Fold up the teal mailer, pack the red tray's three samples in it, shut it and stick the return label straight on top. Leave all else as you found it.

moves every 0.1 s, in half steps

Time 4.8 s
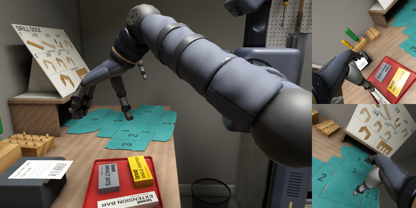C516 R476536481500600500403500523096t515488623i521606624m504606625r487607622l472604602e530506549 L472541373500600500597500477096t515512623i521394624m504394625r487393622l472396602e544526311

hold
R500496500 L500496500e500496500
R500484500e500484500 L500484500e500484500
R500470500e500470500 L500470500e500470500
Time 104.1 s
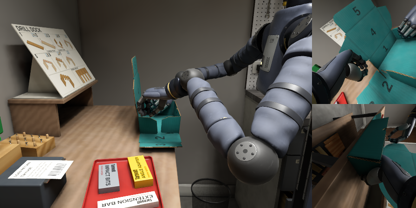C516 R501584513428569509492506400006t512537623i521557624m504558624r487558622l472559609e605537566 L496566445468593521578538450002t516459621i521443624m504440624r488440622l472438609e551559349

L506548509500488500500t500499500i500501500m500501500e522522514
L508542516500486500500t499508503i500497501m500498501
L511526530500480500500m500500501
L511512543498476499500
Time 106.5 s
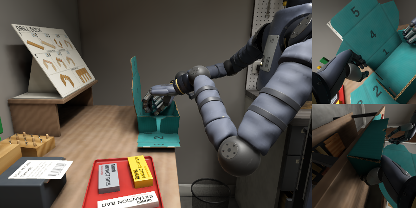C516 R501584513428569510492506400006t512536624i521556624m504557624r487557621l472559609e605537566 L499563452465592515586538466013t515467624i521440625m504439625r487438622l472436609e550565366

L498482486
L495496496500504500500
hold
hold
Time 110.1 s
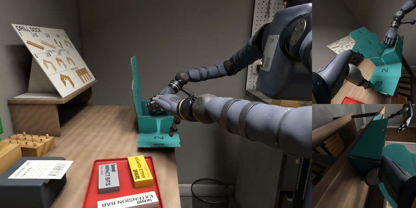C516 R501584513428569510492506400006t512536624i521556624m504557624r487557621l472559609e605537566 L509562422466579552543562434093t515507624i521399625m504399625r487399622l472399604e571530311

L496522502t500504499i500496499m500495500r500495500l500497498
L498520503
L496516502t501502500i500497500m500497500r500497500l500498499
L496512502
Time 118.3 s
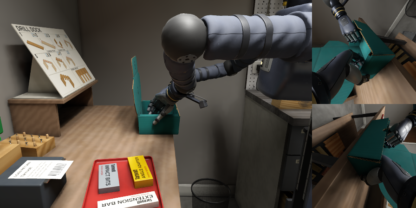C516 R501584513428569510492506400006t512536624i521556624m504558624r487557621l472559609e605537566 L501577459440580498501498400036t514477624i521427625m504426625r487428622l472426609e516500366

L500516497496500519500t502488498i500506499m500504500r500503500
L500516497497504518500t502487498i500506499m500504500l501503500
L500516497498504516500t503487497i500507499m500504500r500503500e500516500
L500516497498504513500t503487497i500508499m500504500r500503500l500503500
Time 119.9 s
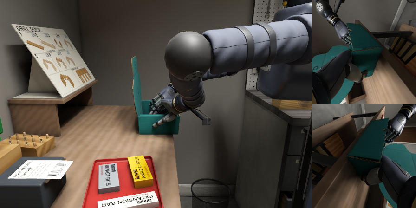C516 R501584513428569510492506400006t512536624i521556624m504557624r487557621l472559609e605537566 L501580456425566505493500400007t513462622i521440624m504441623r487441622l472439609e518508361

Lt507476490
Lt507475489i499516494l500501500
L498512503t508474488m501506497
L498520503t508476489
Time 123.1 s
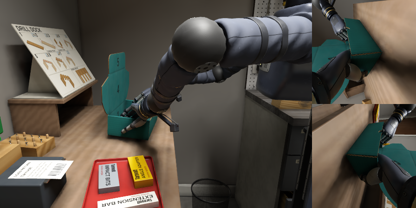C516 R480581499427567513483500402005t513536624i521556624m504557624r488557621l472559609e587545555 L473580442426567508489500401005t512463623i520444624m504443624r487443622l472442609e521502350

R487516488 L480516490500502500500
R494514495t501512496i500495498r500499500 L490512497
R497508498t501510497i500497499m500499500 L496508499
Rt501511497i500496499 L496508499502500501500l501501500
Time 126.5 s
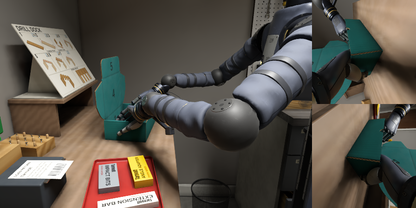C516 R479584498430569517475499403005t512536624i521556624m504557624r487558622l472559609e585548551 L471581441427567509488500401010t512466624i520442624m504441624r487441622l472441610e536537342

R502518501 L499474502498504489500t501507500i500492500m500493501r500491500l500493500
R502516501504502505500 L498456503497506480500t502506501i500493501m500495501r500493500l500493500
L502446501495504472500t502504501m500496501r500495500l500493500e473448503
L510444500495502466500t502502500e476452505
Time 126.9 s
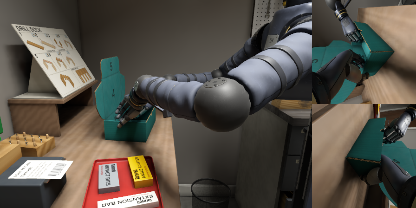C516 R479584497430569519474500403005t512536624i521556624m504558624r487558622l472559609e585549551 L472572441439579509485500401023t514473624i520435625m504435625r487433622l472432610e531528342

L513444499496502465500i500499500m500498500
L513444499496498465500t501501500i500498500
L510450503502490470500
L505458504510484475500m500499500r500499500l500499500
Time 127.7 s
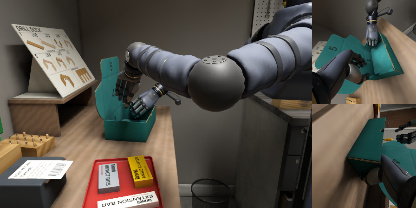C516 R479584497430569519474500403005t512536624i521556624m504558624r487558622l472559609e585549551 L476552442470595513511517402027t515474624i521432625m504432625r487432622l473430610e527518343

L501468506517472483500
L499468504517472483500t500501500m500499500r500499500l500499500
L500468503517474483500
L500468503519472484500i500499500m500499500l500499500
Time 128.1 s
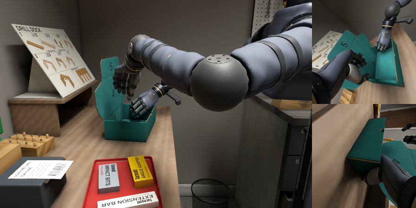C516 R479584497430569519474500403005t512536624i521556624m504558624r487558622l472559609e585549551 L477546443478596519531526408029t514475624i521432625m504431625r487431622l473429610e528518341

Rt501514495i500496499m500497499 L499466504518472486500
L499464509517472487500t501501500m500499500r500499499
L497460515516470495500e496492502
L494458518514468501500t500501500i500499500r500499500l500499500
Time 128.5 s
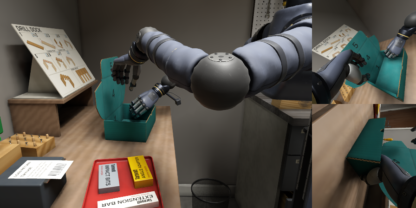C516 R479584497430569519474500403005t512536624i521556624m504557624r487558622l472559609e585549551 L477536446480594528555535424031t515476624i521431625m504430625r487430621l473428610e528517340

L492456521514468505500
L491454523515466506500t500501500m500499500r500499500l500499500
L491454523515466506500
L491454523514466508500t500501500i500499500l500499500
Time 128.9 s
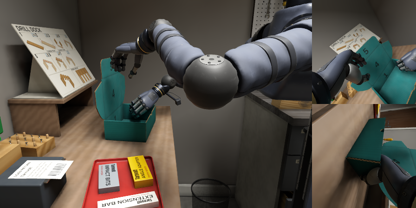C516 R479584497430569519474500403005t512536624i521556624m504557624r487558622l472559609e585549551 L475525451468589532570545445032t515477624i521430625m504429625r487429621l473427610e526518345

L490454525513466507500
L487456525514466505500t500501500m500499500r500499500l500499500
L482456529515468506500
L472460532513470507500t500501500i500499500l500499500
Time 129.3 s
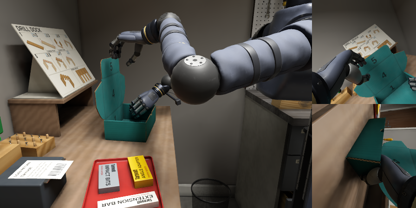C516 R479584497430569519474500403005t512536624i521556624m504558624r487558622l472559609e585549551 L472515456455584532579554469034t515477624i521429625m504428626r487428621l473426610e521519357

L457470536511472505500
L446480540509478504500e482488566
L452486532508484503500
L468490521504490501500
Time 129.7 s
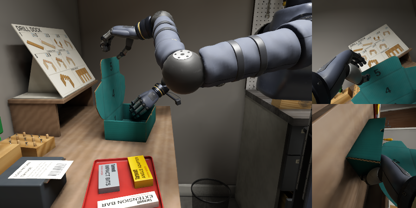C516 R479584497430569519474500403005t512536624i521556625m504558624r487558622l472559609e585549551 L462510464449581530581557485035t515478624i521428625m504428626r487428621l473426610e517517370

L483496510502496501500
L492500504502498501500
L496502502
hold
Rt502514495m500497498
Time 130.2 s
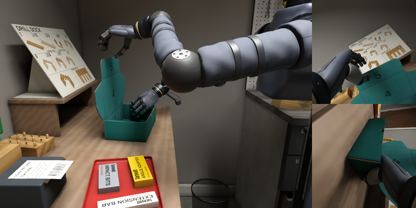C516 R479584497430569519474500403005t512536624i521556625m504558624r487558622l472559609e585549551 L460510465448580530581558487035t515478624i521428625m504428626r487428621l473426610e517517373

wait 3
L498502499
L497502498
hold
hold
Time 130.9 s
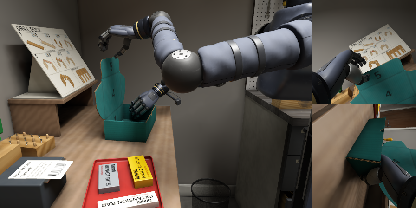C516 R479584497430569519474500403005t512536624i521556625m504558624r487558622l472559609e585549551 L460510464448580530581558487035t515478624i521428625m504428626r487428621l473426610e517517372

hold
L496514499t500498500i500501500m500501500r500502500l500502500
L493528500499498502500t501489498i500505499m500503499r500505500l500505500
L491534499t500496500i500505500m500505500l500503500
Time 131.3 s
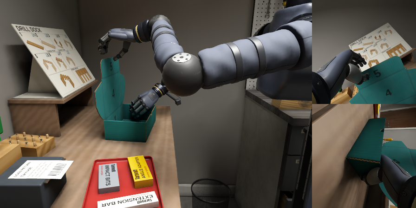C516 R479584497430569519474500403005t512536624i521556625m504558624r487558622l472559609e585549551 L459513464447580529580558487026t515472623i521431625m504430625r487431621l473429610e517519372

L490534500502498501500t500498501m500505500r500505500l500504500
L493530500500498503500t500500501i500503500m500504500r500504500l499504500
L497524500500500503500t500497500i500504500m500505500r500505500l499505500
L501514498501500506500t500496500i500504500m500505500l500505500
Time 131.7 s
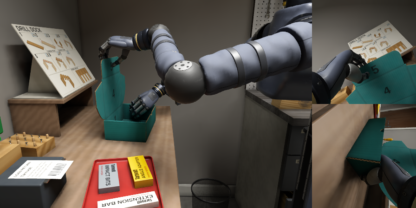C516 R479584497430569519474500403005t512536624i521556625m504558624r487558622l472559609e585549551 L459519464445578529579560488020t515471624i521435625m504436625r487437621l472434610e518523371

L504508498501500506500t500496500i500504500m500505500r500505500l500506500
L506506499501500506500t500497500i500504500m500505500r500505500l500507499
L508504499501500508500t500496500i500504500m500505500r500505500l500507499e501500491
L508504499501500508500t500496500i500504500m500505500r500505500l500506500
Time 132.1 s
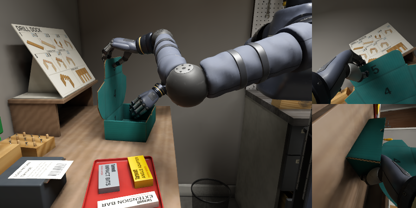C516 R479584497430569519474500403005t512536624i521556625m504558624r487558622l472559609e585549551 L460520463441575530576565489010t515466624i521440625m504443625r487443621l472442609e519524370

L508506499501500508500t500496500i500504500m500505500r500505500l500505500
L514510498501500513500t500501500i500504500m500505500r500505500l500499500
L520516497503500520500i500505500m500505500
L525522496505500528500i500503500
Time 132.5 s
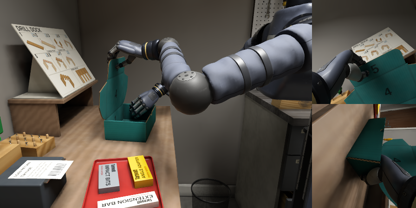C516 R479584497430569519474500403005t512536624i521556625m504558624r487558622l472559609e585549551 L464521463432566531567574490006t516467624i521443626m504449626r487448622l472441609e521528367

L530526497505500534500t501481494i500509497m500503498r500503500l501502500
L527530497506500536500t503465484i499517492m501507495
L521532498506498536500t506457475i498524487m501510493l501503499e524542490
L516534499506498536500t505461477i499521489m501511493r502508496l500504499
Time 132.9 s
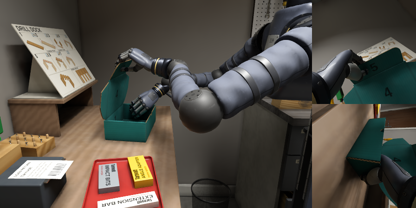C516 R479584497430569519474500403005t512536624i521556625m504558624r487558622l472559609e585549551 L470525462416544533544590494000t516460623i521447624m504448625r487449622l473443609e526537364

L511536498506500536500m501513493r502510495
L508540499506500536500t505464479m500514492
L501546498506498536500t505465480i500520490l501503499e518530503
L497548498505498534500
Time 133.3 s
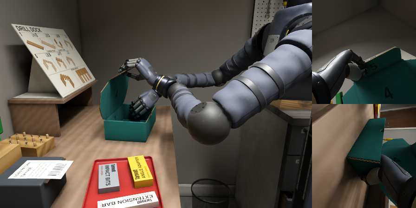C516 R479584497430569519474500403005t512536624i521556625m504558624r487558622l472559609e585549550 L473529462408520534520598497000t516459622i519447624m505448625r486448622l472444609e530544363

L497546500506500529500t503473487i500515493m499511494r502508496
L496540502504500518500t501490496i499505498m499505498r501503499l499500500
L496534502502500504500t500499499i500498500m499499500r500499500l499497501
L496528502501500496500t501500499i500496501m500498500r500498500l499496501
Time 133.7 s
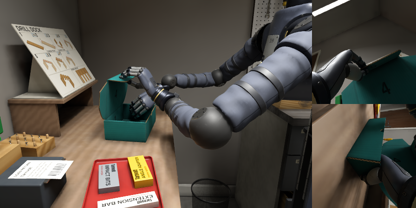C516 R479584497430569519474500403005t512536624i521556625m504558624r487558622l472559609e585549551 L473535462406505535505600499001t515461623i519446624m504445626r485446623l472444609e532548365

L498526503500500493500t501498499i500499500m500500499r500501499l500498500
L496524505498500489500t500500499i500499500m501501499r501501499l500498500
L495526504498500486500t500505500i500495500m501497499r501498498l500494500
L495528504499500484500t500510501i501489500m500491499r501491499l500492500
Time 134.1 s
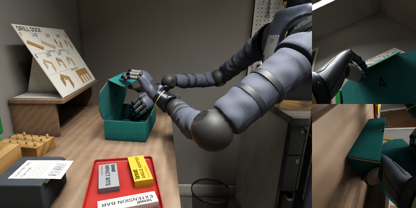C516 R479584497430569519474500403005t512536624i521556625m504558624r487558622l472559609e585549551 L474539462407511535511599498009t515464622i519441624m505439626r485439623l472439609e533549365

L493530503497500483500i502491500r501492498l500493500
L488532503497500480500t500507501i502493501m500493498r503492498l500493500
L482534504498500479500t500503501m500498498r503497497
L474534506498500482500m500502498r503500497e496496505
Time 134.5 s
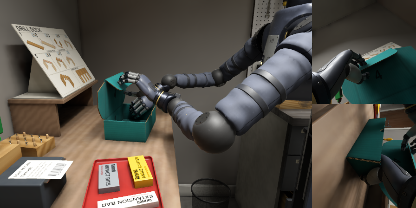C516 R479584497430569519474500403005t512536624i521556625m504558624r487558622l472559609e585549551 L472544462409522534522597497029t515472624i521432625m504425626r488427622l472431609e534550365

L466530505498500486500m500506498r502503498
L463524503498500489500m500508498r501504499
L466520503499500492500i500502500m500510498r499503501
L473514503m499510499r498503502
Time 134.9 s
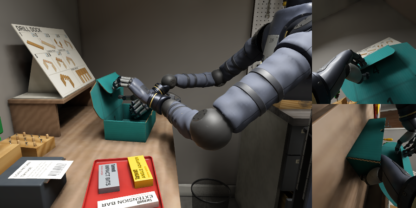C516 R479584497430569519474500403005t512536624i521556625m504558624r487558622l472559609e585549551 L466548463411529534529596496027t515473624i521432625m504429624r489431620l472431609e533549367

L480510503m499508499
L486508502500500497500m500506500
hold
hold
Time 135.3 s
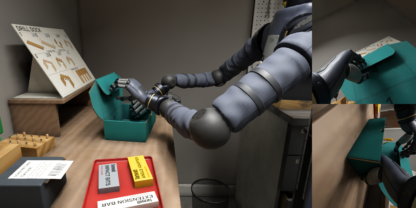C516 R479584497430569519474500403005t512536624i521556625m504558624r487558622l472559609e585549551 L464549464411530534530595495023t515473624i521434625m504436624r487433622l472431609e533549368

Ri500495498m500498499r500496498 Lm500502500
Lm500501500
hold
L500500500t500501500i500499500m500499501r500499500l500499500
R502512501501498506500t502513496i500496499m500498500r500497499 L527490497499500494500m500498501
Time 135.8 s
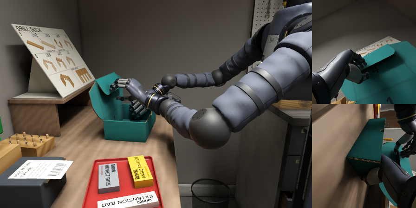C516 R479584497430569519474500403005t512536624i521556624m504558624r487558621l472559609e585549551 L464549463411530534530595495023t515473624i521433625m504435625r487433622l472430609e533549368

R500508503501496506500t501510497i500497499r500498499 L555476493498500489500t500503500i500497500m500496501r500497500l500497500e506500475
R500506503501496506500t500503499i500499500m500499500r500499500 L564464490498500482500m500496500e503494475
R500502503501494506500t499500500i500501500m500501500r500501500l500501500 L563456491498500476500m500497500e498492482
R502498504501494506500t500499500i500502500m500502500r500502500l500502500 L562452493495500472500e495490489
